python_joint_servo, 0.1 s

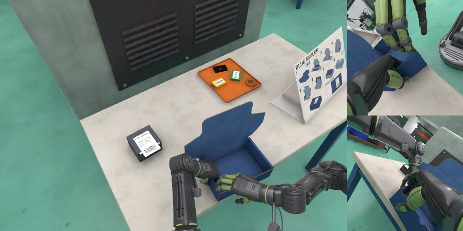R joints 54 11 -66 120 9 -82 53, 449 106 102, 39 23 -89, 77 45 46, 69, tips 15 5 125, 21 89 125, 4 89 125, -12 90 122, -27 89 109. L joints 71 25 -59 62 99 -89 -72, 547 115 31, 1 -1 -100, 24 97 -1, 3, tips 16 -41 123, 21 -60 125, 4 -58 123, -12 -58 120, -27 -58 108. Torso joints 314. Base. Camera 223 414 989, 56 -29 -77, -52 -85 -6
right.servo_j([0.949, 0.189, -1.155, 2.091, 0.158, -1.436, 0.919])
right.gripper.move(0.069)
right.move_thumb(0.015, 0.005, 0.125)
right.move_index(0.021, 0.089, 0.125)
right.move_middle(0.004, 0.089, 0.125)
right.move_ring(-0.012, 0.090, 0.122)
right.move_little(-0.027, 0.089, 0.109)
left.servo_j([1.233, 0.442, -1.027, 1.075, 1.731, -1.549, -1.261])
left.gripper.move(0.003)
left.move_thumb(0.016, -0.041, 0.123)
left.move_index(0.021, -0.060, 0.125)
left.move_middle(0.004, -0.058, 0.123)
left.move_ring(-0.012, -0.058, 0.120)
left.move_little(-0.027, -0.058, 0.108)
torso.move(0.314)
base.move(0.000, 0.000, 0.000)

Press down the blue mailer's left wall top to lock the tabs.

right.servo_j([0.909, 0.144, -1.195, 2.039, 0.042, -1.473, 0.977])
right.move_middle(0.004, 0.088, 0.126)
right.move_ring(-0.012, 0.089, 0.122)
right.move_little(-0.028, 0.092, 0.108)
left.servo_j([1.233, 0.441, -1.028, 1.076, 1.730, -1.549, -1.261])
left.gripper.move(0.000)
left.move_thumb(0.012, -0.050, 0.119)
left.move_index(0.020, -0.053, 0.123)
left.move_middle(0.004, -0.053, 0.121)
left.move_ring(-0.012, -0.059, 0.121)
left.move_little(-0.028, -0.058, 0.109)
